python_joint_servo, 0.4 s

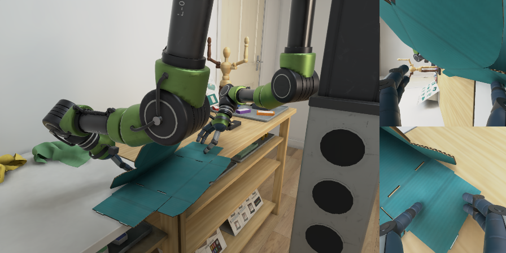R joints 28 -9 90 38 -111 4, 394 -231 22, 43 39 -82, 74 -67 7, 77, tips 0 -48 145, 12 45 147, -12 46 146. L joints 8 3 83 34 -100 -112, 421 80 126, -27 -94 -23, 7 22 -97, 126, tips 0 95 133, 12 -72 147, -12 -72 147. Torso joints 756. Base. Camera -161 576 436, 58 -75 -32, -79 -61 -1
right.servo_j([0.492, -0.163, 1.567, 0.660, -1.937, 0.067])
right.gripper.move(0.077)
right.move_thumb(0.000, -0.048, 0.145)
right.move_index(0.012, 0.045, 0.147)
right.move_middle(-0.012, 0.046, 0.146)
left.servo_j([0.131, 0.060, 1.442, 0.594, -1.748, -1.954])
left.gripper.move(0.126)
left.move_thumb(0.000, 0.095, 0.133)
left.move_index(0.012, -0.072, 0.147)
left.move_middle(-0.012, -0.072, 0.147)
torso.move(0.756)
base.move(0.000, 0.000, 0.000)

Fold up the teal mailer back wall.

right.servo_j([0.486, -0.162, 1.538, 0.657, -1.903, 0.068])
right.gripper.move(0.075)
right.move_thumb(0.000, -0.047, 0.146)
right.move_middle(-0.012, 0.046, 0.147)
left.servo_j([0.338, 0.021, 1.521, 0.770, -1.818, -1.855])
left.move_thumb(0.000, 0.075, 0.145)
left.move_index(0.012, -0.072, 0.146)
left.move_middle(-0.012, -0.072, 0.146)
